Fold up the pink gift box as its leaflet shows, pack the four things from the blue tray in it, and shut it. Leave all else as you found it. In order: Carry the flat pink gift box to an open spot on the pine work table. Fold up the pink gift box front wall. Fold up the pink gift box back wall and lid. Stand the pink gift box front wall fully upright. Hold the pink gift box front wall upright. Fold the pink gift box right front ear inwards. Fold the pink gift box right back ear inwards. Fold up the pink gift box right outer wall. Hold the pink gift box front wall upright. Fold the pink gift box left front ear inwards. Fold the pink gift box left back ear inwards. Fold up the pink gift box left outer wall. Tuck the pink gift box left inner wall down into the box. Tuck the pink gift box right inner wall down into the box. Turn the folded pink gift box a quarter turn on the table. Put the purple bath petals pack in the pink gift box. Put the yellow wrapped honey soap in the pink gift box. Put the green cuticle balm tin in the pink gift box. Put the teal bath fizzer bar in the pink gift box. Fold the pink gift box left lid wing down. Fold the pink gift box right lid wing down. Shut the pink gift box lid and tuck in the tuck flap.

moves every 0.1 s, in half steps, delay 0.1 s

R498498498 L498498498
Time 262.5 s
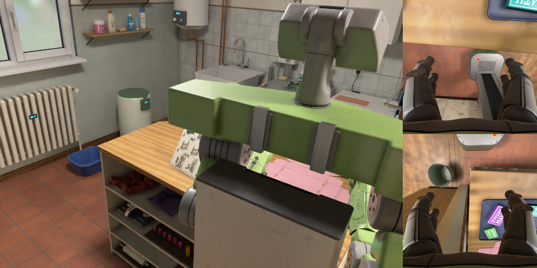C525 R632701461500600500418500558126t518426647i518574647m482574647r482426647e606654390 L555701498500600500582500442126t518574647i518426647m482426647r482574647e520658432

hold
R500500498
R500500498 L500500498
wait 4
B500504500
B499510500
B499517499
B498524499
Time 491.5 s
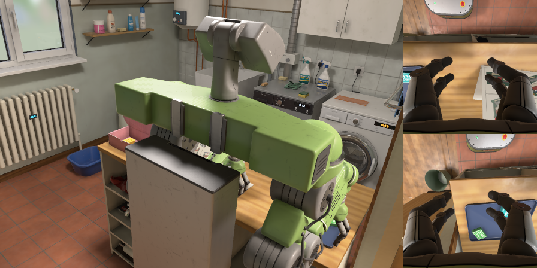C525 R615699465500600500423500564067t518458647i518542646m482542646r482459647e568659409 L538698529500600500423500564064t518540647i518460646m482460647r482540647e491655471

R502500502
R513504525500494500500
R527508553500486500500t500501500i500498500m500498500r500502500
R545512584500478500500i500499500m500499500r500501500
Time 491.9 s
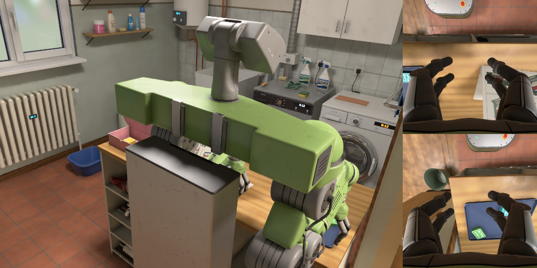C525 R618700471500600500420500560067t518458647i518541646m482541646r482459647e572659414 L538698529500600500423500564064t518540647i518460646m482460647r482540647e491655471

R556516605500474498500e562490588
R561518619502472498500r500499500
R561518619502470498500r500500499
R560514616502470498500r500501500
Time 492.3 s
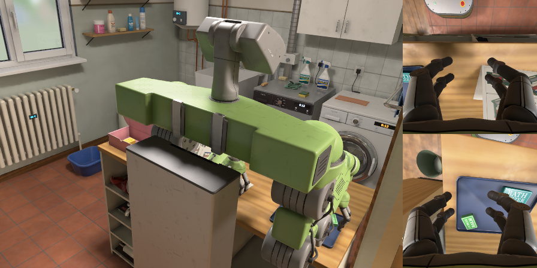C525 R628703491499600499411500546066t518459647i518541646m482541646r482459647e582657428 L539698529500600500423500564064t518540647i518460646m482460647r482540647e491655471

R557514609502472498500r500501500
R547510593505478497500r500500501
R536508568505482497500
R519504535
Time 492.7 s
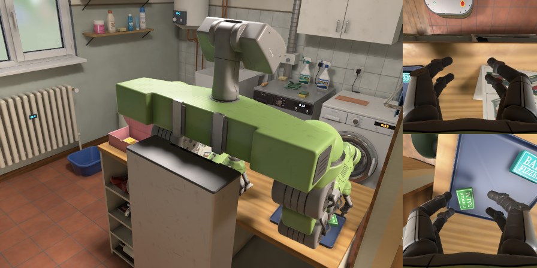C525 R639706512499600499404499530066t518459647i518541646m482541646r482460647e594650448 L538698529500600500423500564064t518540647i518460646m482460647r482540647e491655471

hold
hold
R498498498
hold
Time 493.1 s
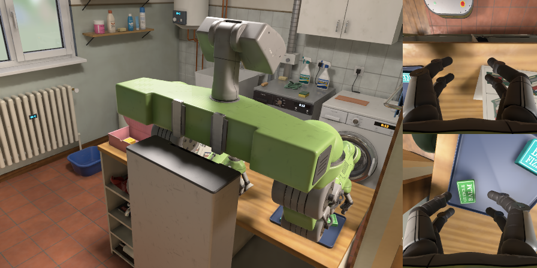C525 R641707515500600500404500527066t518459647i518541646m482541646r482459647e597648452 L538698529500600500423500564064t518540647i518460646m482460647r482540647e491655471

hold
R502526500500492500500
R504548501500486500500
R502554500500488500500
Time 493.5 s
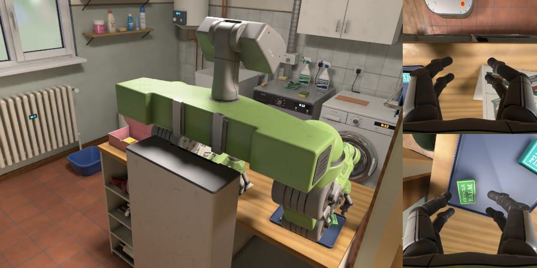C525 R641712515499600500402499522066t518459647i518541646m482541646r482459647e597649452 L538698529500600500423500564064t518540647i518460646m482460647r482540647e491655471

R500544500
R498540498500498498500
R498534498
R498520498
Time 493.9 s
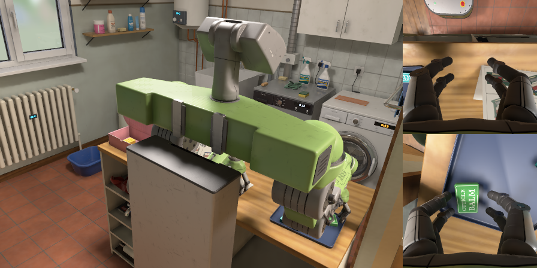C525 R642721516500600500402500519066t518459647i518541646m482541646r482459647e597651453 L538698529500600500423500564064t518540647i518460646m482460647r482540647e491655471

Rt500503500i500497500m500497500r500503499
Rt500508500i500492500m500492500r500508500
Rt500512500i500488500m500488500r500512500
Rt500512500i500488500m500488500r500512500
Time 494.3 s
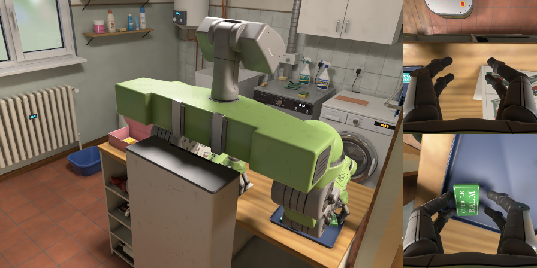C525 R642721516500600500402500519057t518464647i518537646m482536646r482464647e597651453 L538698529500600500423500564064t518540647i518460646m482460647r482540647e491655471

Rt500505500i500488500m500490500r500511500
Rt500506500i500495500m500495500r500505500
Rt500504499i500497499m500497499r500503499
Rt500507498i500493498m500492498r500509498
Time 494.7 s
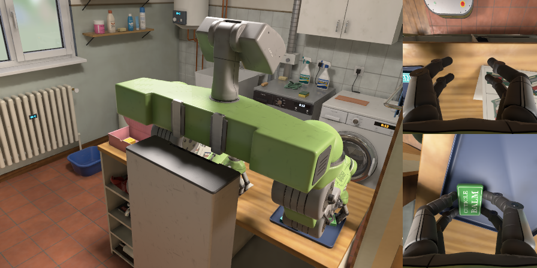C525 R642721516500600500402500519041t518472647i518530646m482529647r482470647e597651453 L538698529500600500423500564064t518540647i518460646m482460647r482540647e491655471

Rt500510497i500487497m500487496r500514496
Rt500510497i500486497m500486496r500514496
hold
Rr500513497
R498498498 L503500497500502500500
R498472498 L525502489500518500500e512510509
R495442493500502500500 L552506481500536500500e525518516
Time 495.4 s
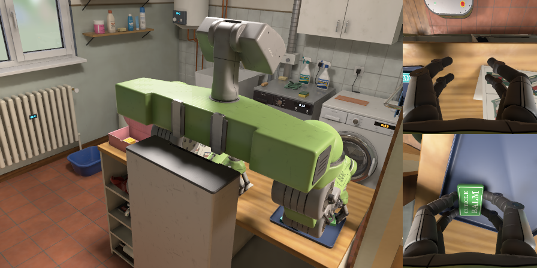C525 R642721516500600500402500519040t518473647i518530646m482528646r482472646e597651453 L539698529500600500424500565064t518540647i518460646m482460647r482540647e491655471

R486422472500508500500 L575508476500552500500
R472422444500514500500 L589510471500562500500
R453442409500524500500e457532429 L596510466500566498500
R442464384500532502500 L596510466500566498500
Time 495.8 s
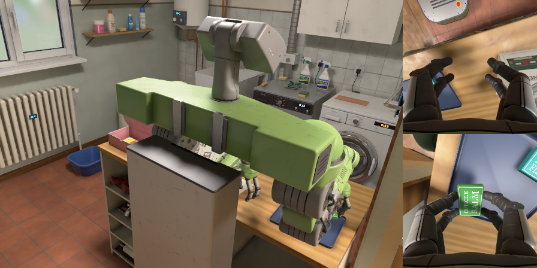C525 R638706509501600501404501526040t518473647i518529646m482528646r482472646e591654443 L555701524499600499455500589064t518540647i518460646m482460647r482540647e501659476

R437478373498534502500 L596510466500566498500
R435478372498534502500 L598510467500568498500
R435480379497534503500 L597512469500568498500
R440482386497534503500 L597512471500568498500
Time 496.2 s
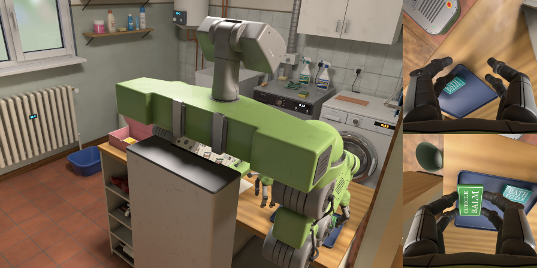C525 R625701483501600502413500549040t518473647i518529646m482528646r482472646e577658421 L576703518499600500501500600064t518540647i518460646m482460647r482540647e514659480

R451486407497528503500 L595512470501566496500
R463488428498520502500 L593510470501564496500
R479494458498512502500 L580508475500556498500
L562506481500544498500
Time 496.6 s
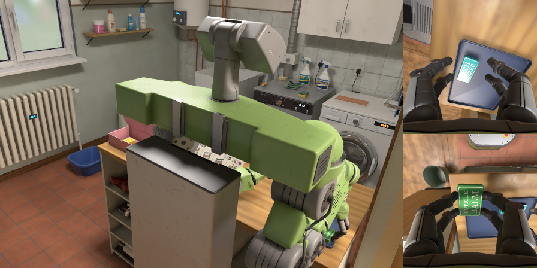C525 R616698466501600501423500563040t518473647i518529646m482528646r482472646e567657408 L595706512499600500546501589064t518540647i518460646m482460647r482540647e528658481

L535504490500526498500
hold
hold
R494496499
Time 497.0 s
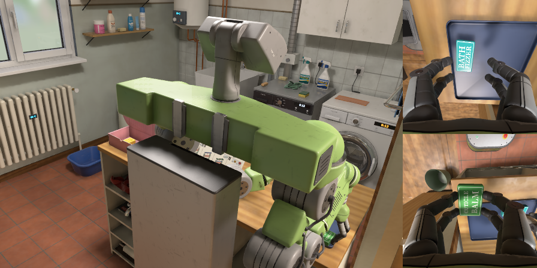C525 R616699465500600500423500564040t518473647i518529646m482528646r482472646e567657408 L602707510499600500560501580064t518540647i518460646m482460647r482540647e532657481

hold
hold
L498500500
hold
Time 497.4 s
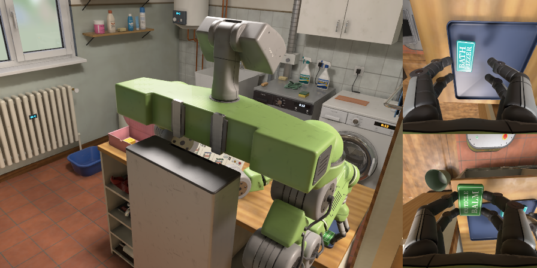C525 R616698465500600500423500564040t518473647i518529646m482528646r482472646e567657408 L602707510500600500560500580064t518540647i518460646m482460647r482540647e532658481

R496498499
hold
R496498499
hold
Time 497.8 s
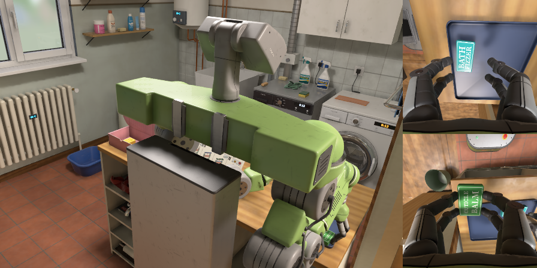C525 R616698465500600500423500564040t518473647i518529646m482528646r482472646e567657408 L602707510500600500560500580064t518540647i518460646m482460647r482540647e532658481

L494510499500502500500
L488532499500506500500
L484546498500508500500
L488548497
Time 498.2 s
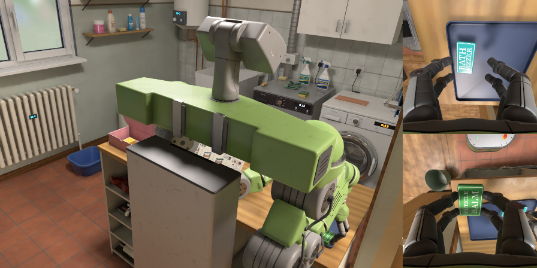C525 R616699465500600500423500564040t518473647i518529646m482528646r482472646e567657408 L601711510499600500562500579064t518540647i518460646m482460647r482540647e530661481

L494538501500502498500
L499528504
L503520507
L503522507
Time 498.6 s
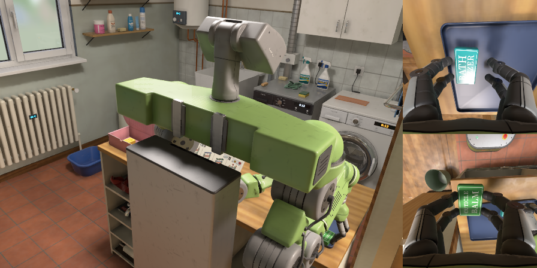C525 R616698465500600500423500564040t518473647i518529646m482528646r482472646e567657408 L600719510500600500563500578064t518540647i518460646m482460647r482540647e529663481

L501518504
hold
L498502500t500494500i500506500m500506500r500495500
Lt500489500i500511500m500511500r500490500
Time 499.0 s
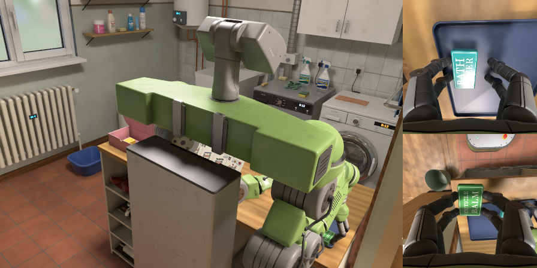C525 R616698465500600500423500564040t518473647i518529646m482528646r482472646e567657408 L601721511500600500563500578065t518540647i518460646m482459647r482539647e530664481

Lt500488500i500512500m500512500r500488500
Li500512500m500512500r500488500
Lt500494500i500505500m500505500r500495500
Lt500498500i500501500m500501500
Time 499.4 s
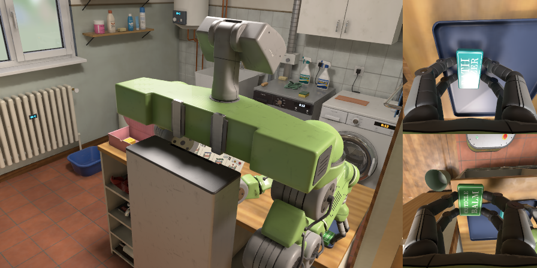C525 R616698465500600500423500564040t518473647i518529646m482528646r482472646e567657408 L601721511500600500563500578043t518528647i518470647m482470647r482529647e530664481

Lt500495498i500506498m500506498r500494498
Lt500491497i500511497m500511497r500489497
Lt500489497i500515496m500515496r500486496
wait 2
Li500514497
L496486499
L496458499
L487432501500492500500
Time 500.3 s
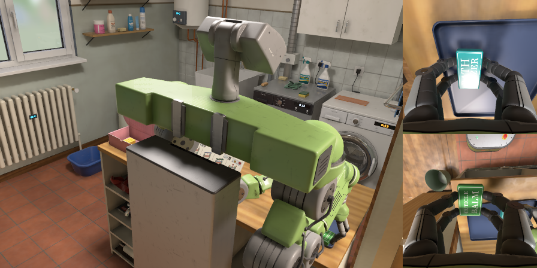C525 R616699465500600500423500564040t518473647i518529646m482528646r482472646e567657408 L601720511500600500563500578040t518527647i518471646m482471646r482527646e530663481

L468422507500478500500
L441434515500460500500
L419458523500444500500
L404478527498434502500
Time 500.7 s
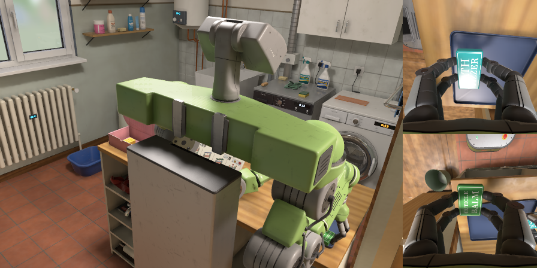C525 R616699465500600500423500564040t518473647i518529646m482528646r482472646e567657408 L595707513501600501551499586040t518527647i518471646m482471646r482527646e526660481

L401484529498430502500
L401486529500428502500
L402486527500428502500
L402488527500430502500
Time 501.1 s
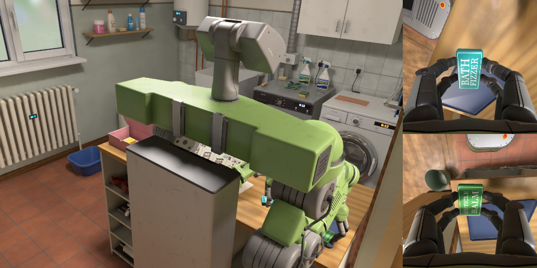C525 R615698465500600500423500564040t518473647i518529646m482528646r482472646e567657408 L576703518501600500505500600040t518527647i518471646m482471646r482527646e511660479

L402486527500430502500
L402486527500428502500
L402486527500428502500e453492483
L408488526500434502500e460498485
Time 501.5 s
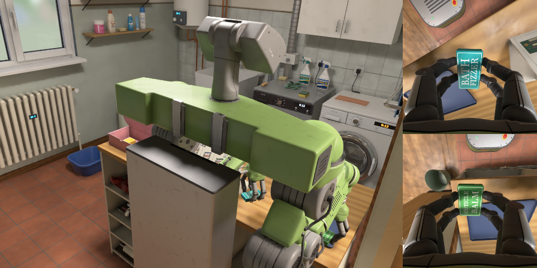C525 R615698465500600500423500564040t518473647i518529646m482528646r482472646e567657408 L553700525501600500450500587040t518527647i518471646m482471646r482527646e496657474

L421490523500444502500e470502487
L445492514500460500500
L472496506
hold
